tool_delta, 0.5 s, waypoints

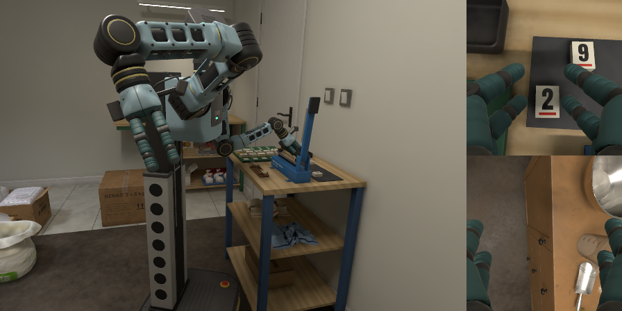R -122 148 491, 37 91 -20, 22 -30 -93, 112, tips 19 -66 131, 19 66 131, -19 66 131, -19 -66 131. L 368 408 1571, 62 76 20, 30 0 -95, 36, tips 19 26 131, 19 -26 131, -19 -26 131, -19 26 131. Base. Camera 468, 1 27 96, 100 -2 0

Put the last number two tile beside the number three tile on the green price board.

R499499499500500500500 L496503510500500500501i500500500m500500500r500500500 B500500500
